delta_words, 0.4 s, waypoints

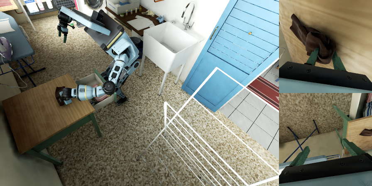R -673 844 1214, -32 91 -26, 63 0 -78, 110. L -550 1067 640, -47 86 19, 56 46 -69, 44. Base. Camera 1806, 8 81 59, 100 -10 0

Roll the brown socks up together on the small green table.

L left 3 down 2 away 4 tipaway 0 close 10
